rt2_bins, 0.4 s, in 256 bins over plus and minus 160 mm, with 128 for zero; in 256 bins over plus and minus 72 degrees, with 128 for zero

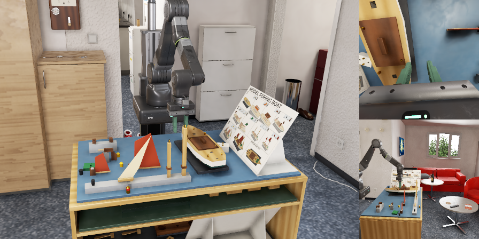R 582 -12 149, 0 1 -100, 6 -100 -1, 36. Base. Camera 1912 -375 713, -90 24 -35, 25 97 3

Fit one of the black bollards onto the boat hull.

0 111 42 125 128 128 127 172 128 128 128
